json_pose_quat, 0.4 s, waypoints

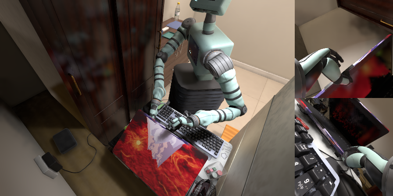R 404 323 20, 21 39 -90, 42 79 44, 0, tips 27 65 80, 24 97 100, 4 34 54. L 351 508 233, 84 32 -43, -40 -16 -90, 19, tips 13 -18 90, 14 -61 91, 5 -37 62. Camera 495 842 836, -8 -67 -74, -100 9 2
{"right": {"position": [0.404, 0.323, 0.020], "rotation": [0.054, 0.237, 0.945, 0.220], "gripper": 0.000, "thumb": [0.027, 0.065, 0.080], "index": [0.024, 0.097, 0.100], "middle": [0.004, 0.034, 0.054]}, "left": {"position": [0.351, 0.508, 0.233], "rotation": [0.439, -0.697, 0.478, -0.304], "gripper": 0.019, "thumb": [0.013, -0.018, 0.090], "index": [0.014, -0.061, 0.091], "middle": [0.005, -0.037, 0.062]}}

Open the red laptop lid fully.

{"right": {"position": [0.404, 0.322, 0.018], "rotation": [0.055, 0.237, 0.945, 0.217], "thumb": [0.028, 0.066, 0.080], "index": [0.025, 0.087, 0.103]}, "left": {"position": [0.359, 0.514, 0.248], "rotation": [0.449, -0.685, 0.478, -0.317], "gripper": 0.003, "thumb": [0.013, -0.025, 0.088], "index": [0.013, -0.062, 0.092], "middle": [0.006, -0.037, 0.063]}}
